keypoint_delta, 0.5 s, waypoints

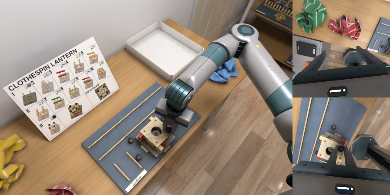R 116 778 364, 0 100 0, 89 0 -46, 25. L -271 594 -49, 0 100 0, 37 0 93, 128. Base. Camera 898, 2 83 56, 100 -3 0

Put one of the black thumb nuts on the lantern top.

R499500500481500484521499515 L500500500500500501500500501 B500500500
